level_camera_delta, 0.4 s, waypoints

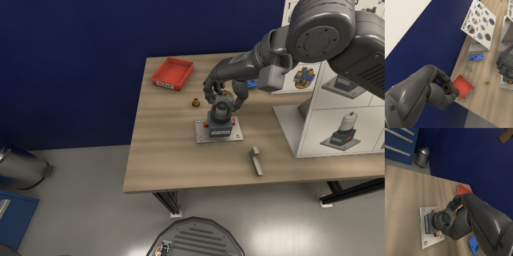R 69 297 280, 0 100 1, -83 0 56, 45, tips 14 18 124, 21 78 125, 4 79 126, -13 68 121, -28 72 109. L -125 73 407, 0 100 0, -63 0 -78, 21, tips 15 -28 124, 21 -63 126, 4 -64 125, -13 -58 121, -28 -59 110. Base. Head 9 45. Camera 1244, -2 82 57, 100 3 0

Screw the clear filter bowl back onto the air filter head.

R498502501500588499485t504541485i500474494m500483496r500499500l500500500 L500500500500500500485t502472489i500518493m501512495r500499500l500500500 B500500500
